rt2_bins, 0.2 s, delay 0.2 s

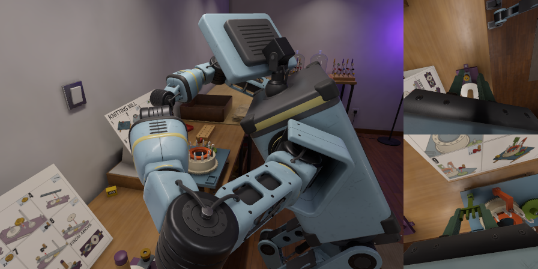R 524 10 174, 0 0 -100, 1 -100 0, 41. L 387 310 213, 0 0 -100, -91 40 0, 30. Base. Camera 120 774 620, 29 -86 -41, -95 -31 -4

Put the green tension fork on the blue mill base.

0 128 128 124 128 128 128 182 128 128 128 128 128 128 186 128 128 128
